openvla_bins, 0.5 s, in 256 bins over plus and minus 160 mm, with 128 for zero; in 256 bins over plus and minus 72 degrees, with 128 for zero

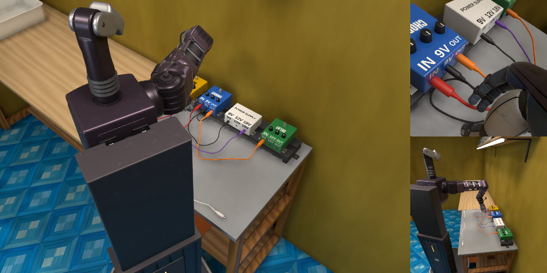R -81 -130 1540, 2 42 91, 82 51 -25, 21, tips 12 22 104, 20 56 105, 5 56 105, -8 34 52, -18 33 48. Base. Camera 1136, 0 -68 -73

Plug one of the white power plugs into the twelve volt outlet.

99 135 117 137 112 120 63 128 128 128 128 128 128 128 128 128 128 128 129 128 128 128 128 128 128
